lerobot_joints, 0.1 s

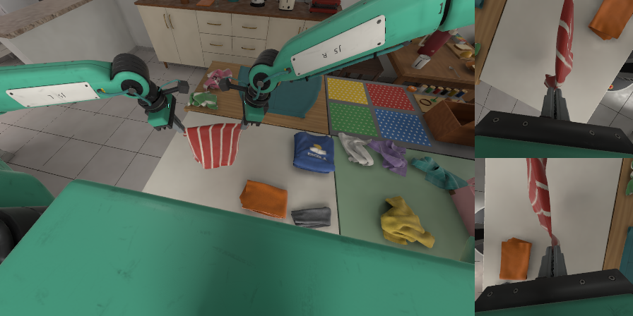R joints 125 6 -126 106 -61 40 154, 505 74 1094, 7 24 -97, 96 25 13, 2. L joints 108 73 -108 133 -91 72 164, 447 285 1092, 18 -17 -97, -96 -25 -13, 2. Torso joints 725. Base. Head 12 58. Camera 122 17 1501, 52 11 -85, 21 -98 0
{"right_j1.pos": 124.5, "right_j2.pos": 6.1, "right_j3.pos": -126.2, "right_j4.pos": 105.8, "right_j5.pos": -60.9, "right_j6.pos": 40.3, "right_j7.pos": 153.9, "right_grip.pos": 2, "left_j1.pos": 108.0, "left_j2.pos": 72.8, "left_j3.pos": -107.9, "left_j4.pos": 133.4, "left_j5.pos": -91.1, "left_j6.pos": 72.2, "left_j7.pos": 164.5, "left_grip.pos": 1, "t1.pos": 724.8, "forward.pos": 0.0, "left.pos": 0.0, "turn_left.pos": 0.0, "pan.pos": 11.9, "tilt.pos": 58.0}

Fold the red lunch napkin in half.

{"right_j1.pos": 124.8, "right_j2.pos": 6.1, "right_j3.pos": -126.3, "right_j4.pos": 106.1, "right_j5.pos": -61.0, "right_j6.pos": 40.3, "right_j7.pos": 154.2, "right_grip.pos": 0, "left_j1.pos": 108.0, "left_j2.pos": 73.2, "left_j3.pos": -107.9, "left_j4.pos": 133.8, "left_j5.pos": -91.2, "left_j6.pos": 72.4, "left_j7.pos": 164.5, "left_grip.pos": 0, "t1.pos": 724.8, "forward.pos": -0.1, "left.pos": 0.0, "turn_left.pos": 0.0, "pan.pos": 11.9, "tilt.pos": 58.0}
